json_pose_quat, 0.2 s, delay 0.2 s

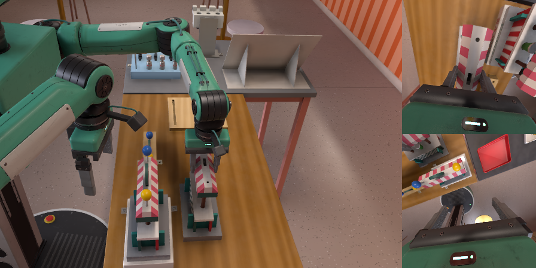R 392 -275 357, 0 0 -100, 0 -100 0, 110. L 605 -78 193, 0 1 -100, -99 -17 0, 51. Base. Camera 604 -783 890, -2 77 -63, 99 8 7
{"right": {"position": [0.392, -0.275, 0.357], "rotation": [0.001, -1.000, 0.000, 0.001], "gripper": 0.110}, "left": {"position": [0.605, -0.078, 0.193], "rotation": [0.001, -0.765, 0.644, 0.003], "gripper": 0.051}, "base": [0.000, 0.000, 0.000]}

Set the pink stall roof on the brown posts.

{"left": {"position": [0.604, -0.078, 0.190], "gripper": 0.041}}
